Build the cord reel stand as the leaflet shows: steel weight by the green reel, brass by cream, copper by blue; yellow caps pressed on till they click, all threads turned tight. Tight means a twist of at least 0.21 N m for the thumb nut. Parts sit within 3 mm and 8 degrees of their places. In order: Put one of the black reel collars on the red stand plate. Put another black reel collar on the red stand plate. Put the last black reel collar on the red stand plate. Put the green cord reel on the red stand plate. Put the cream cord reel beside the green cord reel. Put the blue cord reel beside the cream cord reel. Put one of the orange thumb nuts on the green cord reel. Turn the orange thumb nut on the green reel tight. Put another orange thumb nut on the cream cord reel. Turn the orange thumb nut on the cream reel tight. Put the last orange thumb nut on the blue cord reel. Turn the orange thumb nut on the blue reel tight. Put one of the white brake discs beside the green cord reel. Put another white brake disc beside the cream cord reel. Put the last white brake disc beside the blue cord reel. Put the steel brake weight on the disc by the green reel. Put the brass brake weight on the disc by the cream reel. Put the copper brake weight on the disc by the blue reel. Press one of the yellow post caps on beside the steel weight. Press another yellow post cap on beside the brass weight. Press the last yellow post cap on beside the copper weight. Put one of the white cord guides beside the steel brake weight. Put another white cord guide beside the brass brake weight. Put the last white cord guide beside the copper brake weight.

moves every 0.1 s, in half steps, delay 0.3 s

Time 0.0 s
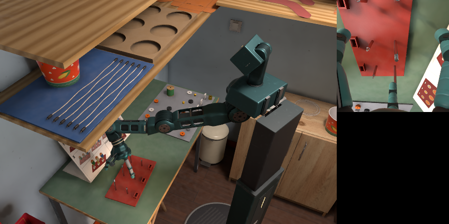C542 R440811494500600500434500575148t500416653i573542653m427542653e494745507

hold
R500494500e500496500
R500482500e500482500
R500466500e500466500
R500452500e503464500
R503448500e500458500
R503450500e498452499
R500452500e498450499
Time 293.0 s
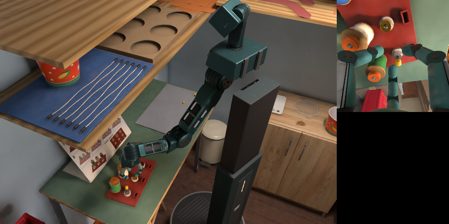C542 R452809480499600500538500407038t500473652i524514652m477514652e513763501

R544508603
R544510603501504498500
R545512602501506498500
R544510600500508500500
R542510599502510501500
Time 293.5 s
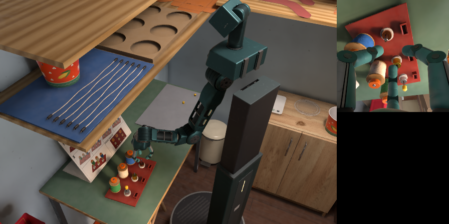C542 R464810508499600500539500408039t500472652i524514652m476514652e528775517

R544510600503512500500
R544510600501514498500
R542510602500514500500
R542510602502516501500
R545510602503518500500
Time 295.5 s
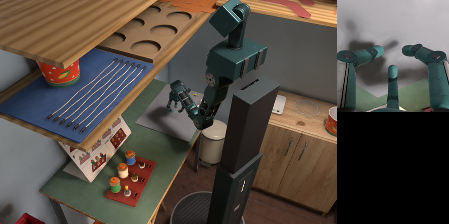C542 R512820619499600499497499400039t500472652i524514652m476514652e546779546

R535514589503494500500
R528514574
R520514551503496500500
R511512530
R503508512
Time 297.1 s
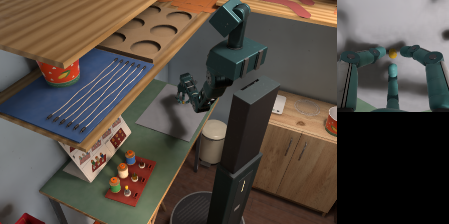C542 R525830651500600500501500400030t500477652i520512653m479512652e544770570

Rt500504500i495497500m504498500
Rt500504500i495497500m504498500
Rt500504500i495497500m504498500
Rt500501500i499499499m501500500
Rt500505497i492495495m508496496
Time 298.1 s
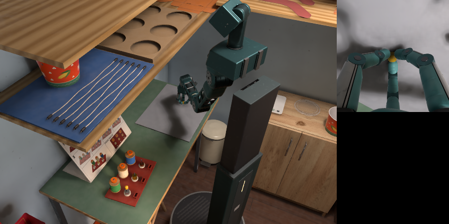C542 R525832651500600500501500400011t500486652i510506652m487508652e544770570

R493486485500498500500
R486478468
R473476441500494500500
R464480417500492500500
R459482404500490500500
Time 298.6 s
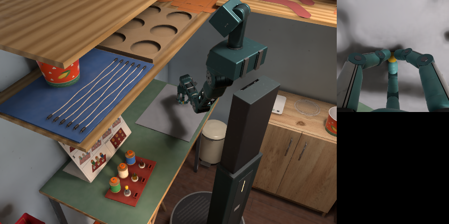C542 R524831649500600500502500400010t500487651i510506652m487508652e544771568

R456484400500490500500
R456488400498492499500
R456490400497492500500
R455490401497490500500
R455490401497490500500
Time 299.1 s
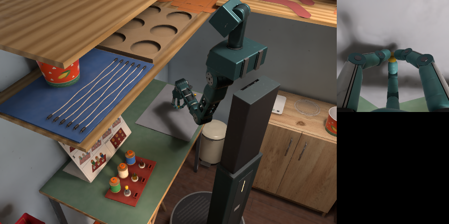C542 R515825628500600501509501400010t500487651i510506652m487508652e545777551

R456490400497490500500
R456488400500490500500
R455488401500490500500
R455490401497492500500
R455490401497492500500
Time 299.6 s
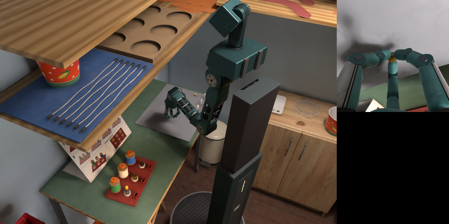C542 R505823604500600501516501401010t500487651i510506652m487508652e550780536

R455490401497490500500
R456490400497490500500
R456490400498490499500
R454488400498490499500
R454488400497490500500
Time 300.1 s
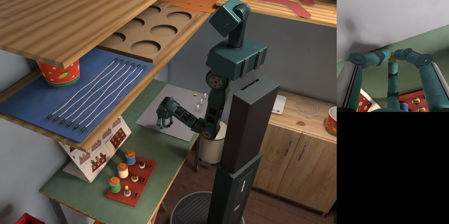C542 R492819575500600501526501403010t500487651i510506652m487508652e554781531

R454490400497492500500
R454490400497492500500
R454488400497490500500
R455488401498490499500
R455490398498490499500i483491489m518489488
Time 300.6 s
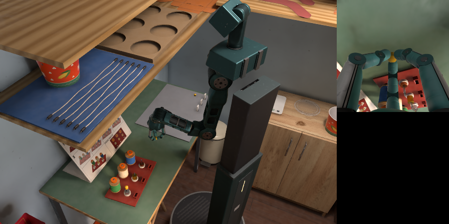C542 R481817550500600501533501406010t500487651i510506652m487508652e549781530

R455490398499490502500
R455490398499490502500
R457492402498490499500
R457496402498490499500
R459500406497492500500
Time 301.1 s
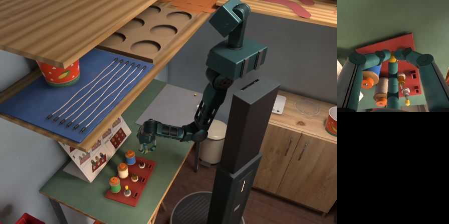C542 R468813521500600501542501409010t500486651i510506652m487507652e535778523

R466506421499494502500
R474512440499494502500
R484516464
R493514483
R496508495
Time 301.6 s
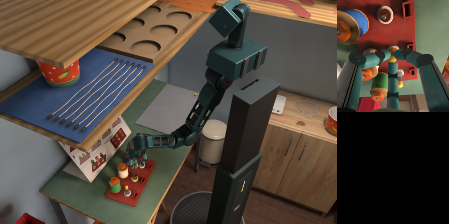C542 R458813498500600500549500413010t500486651i510506652m487507652e522772511

hold
hold
hold
R503508500
R503516500
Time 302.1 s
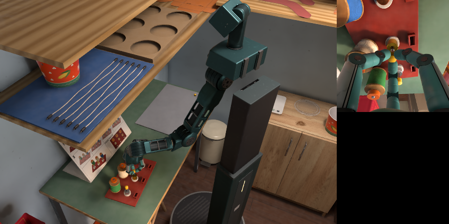C542 R455816491500600500551500414010t500486651i510506652m487507652e520770508

R502518501
R500514500
R500508500i483492489m518488488
Ri483492489m518488488
Ri483492489m518488488
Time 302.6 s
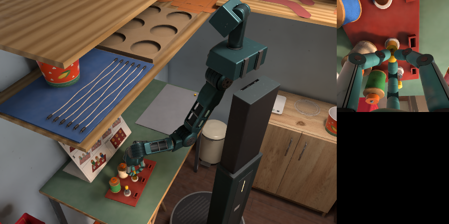C542 R455819491499600500551500414010t500486651i510506652m487507652e521770509

Ri483492489m518488488
R500500500i483492489m518488488
R500508500i483492489m518488488
R500514500i483492490m518488488
R500516500i483492490m518488489
R502518501i483492490m517488489
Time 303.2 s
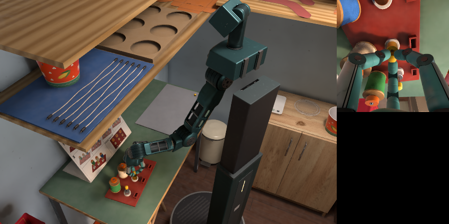C542 R455820491499600500551500414010t500486651i510506652m487507652e521770509

Ri483492490m517488489
Ri483492490m517488489
Ri483492490m517488489
Ri483492490m517488489
Ri483492490m517488489
R500508500t499512494i483492490m517488489
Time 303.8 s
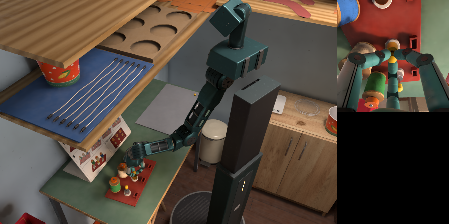C542 R455821491499600500550501414010t500487651i510506651m487507651e521770509

R500502500t499512494i483492490m517488489
R500498500t499512494i483492490m517488489
R500496500t499513494i483492490m517488489
R500496500i483492490m517488489
Rt499513493i483492490m518488488
Rt499513493i483492490m518488488
Rt499512494i485493491m516489490
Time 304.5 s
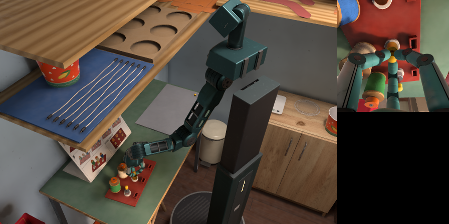C542 R455820491499600500551500414010t500486651i510506652m487507651e521771509

Rt500509495i487494493m513491492
R500500500t500503499i496498498m505497498
Rt500499500i501500500m499500500
R500502500t500499500
Rt500498500i501501500m499501500
Rt500498500i502501500m498501500
Rt500497500i503502500m497502500
hold
R502496501i504502500m499501500
R502472504t500493500i508505500m495503500
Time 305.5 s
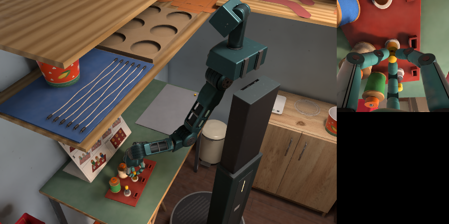C542 R455821491499600500551500414016t500483652i513507652m485509652e521770509

R505448511t500491500i509505500m493504500
R515442541500504500500
R529454573501508498500
R535472595501510498500
R537486603500512500500
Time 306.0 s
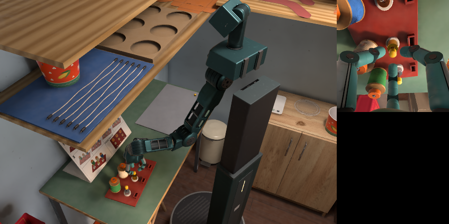C542 R456813492499600500550500414034t500474652i522512652m478513652e521770509

R537498603500512500500
R537504603501512498500
R537506603501510498500
R536508600501510498500
R536508600501510498500
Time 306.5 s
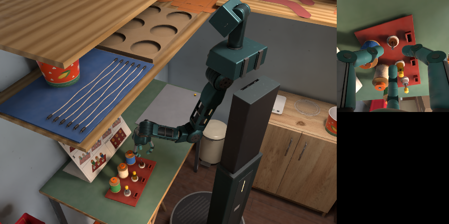C542 R465808518499600499542500409039t500473652i524514652m476514652e529776520

R538508601502512501500
R540508602502510501500
R541506601503510500500
R542506599503510500500
R542506599502510501500
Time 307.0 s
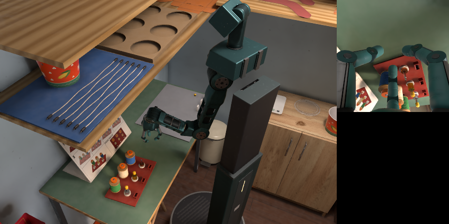C542 R474810543500600499533499406039t500472652i524514652m476514652e540779529

R543508598500510500500
R546506597501510498500
R547506598503510500500
R549506597503510500500
R550508595503510500500
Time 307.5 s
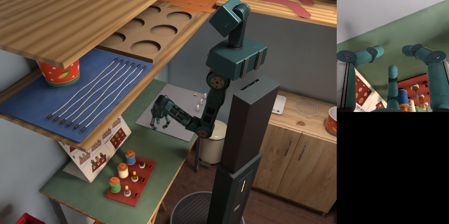C542 R487812572500600499523499403039t500473652i524514652m476514652e547780533

R550508595503510500500
R553506595502508501500
R554506593500508500500
R555506594501510498500
R557506593503512500500
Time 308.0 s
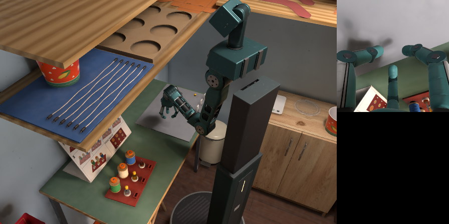C542 R500814598500600500514500401039t500472652i524514652m476514652e547780537

R557506593503512500500
R558506591503510500500
R558508591501510498500
R558508591501512498500
R557506593503512500500
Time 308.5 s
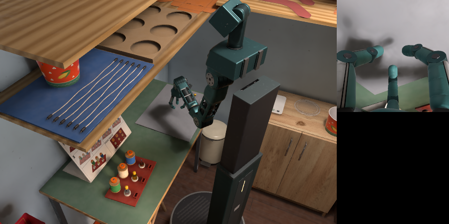C542 R515815623500600499505499400039t500472652i524514652m476514652e546778548

R558508591503510500500
R558510591502510501500
R556510590500512500500
R554512589501512498500
R551518586503512500500
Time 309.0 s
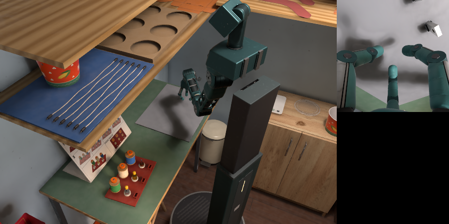C542 R530818645500600500496500400039t500472652i524514652m476514652e546773565

R542524572503510500500
R532524555503508500500
R518522533
R507520515
R502512504
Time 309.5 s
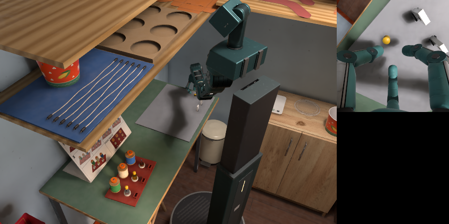C542 R545823669500600499485499401039t500472652i524514652m476514652e549760585

hold
hold
hold
hold
hold
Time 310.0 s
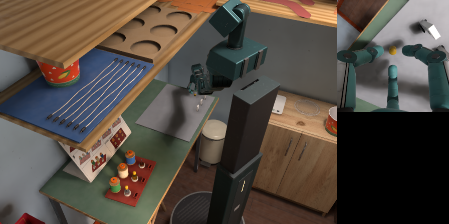C542 R547826672500600500484500401039t500472652i524514652m476514652e550755590

R498500499
hold
R498500499
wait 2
R500514500t500502500i498499500m502499500
R502526501t500504500i496498500m504498500
R500528503
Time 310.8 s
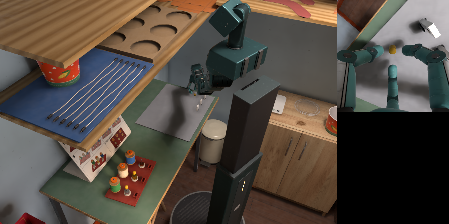C542 R546826672500600500484500401039t500472652i524514652m476514652e550756590

R500522503t500504500i496498500m504498500
R500512500t500504500i496498500m504498500
Rt500504500i496498500m504498500
Rt500504500i496498500m504498500
R500500500t500504500i496498500m504498500
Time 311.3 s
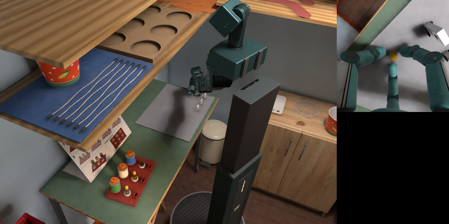C542 R547831672500600500484500401030t500477652i520512652m480512652e550753592

Rt500504500i496498500m504498500
Rt500504500i496497500m504498500
Rt500504500i496497500m504498500
Rt500504500i495497500m504498500
Rt500502498i495497497m504497497
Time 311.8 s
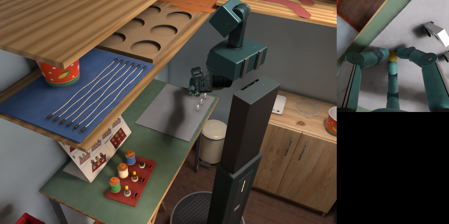C542 R547832672500600500484500401016t500484652i514508653m486508652e550753593

Rt500508496i488493493m511493493
Rt500513492i482490487m518490488
Rt500514493i482490488
Rt500513493
hold
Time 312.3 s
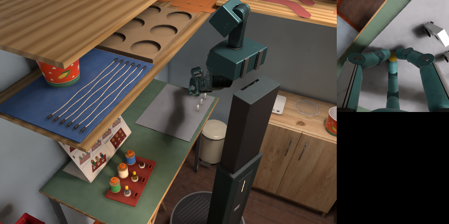C542 R547832672500600500484500401011t500486652i512507652m488507652e550753592

R496494492
R490484480500498500500
R476478458500496500500
R463478429500492500500
R452482409500490500500
